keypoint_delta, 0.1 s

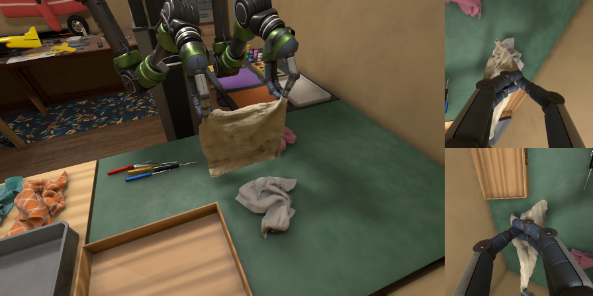R -54 280 420, 15 89 -44, -28 46 84, 0, tips 0 -4 144, 12 -2 146, -12 5 147. L 152 278 489, 15 88 -44, 59 -44 -67, 0, tips 0 4 144, 12 -3 146, -12 -6 146. Base. Camera 600, -3 70 72, 100 4 0

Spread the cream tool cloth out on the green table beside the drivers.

R505513480498502502498501503t500524485i500481489m500478487 L512514482500502504499502504t500476484i500520489m500520490 B500500500
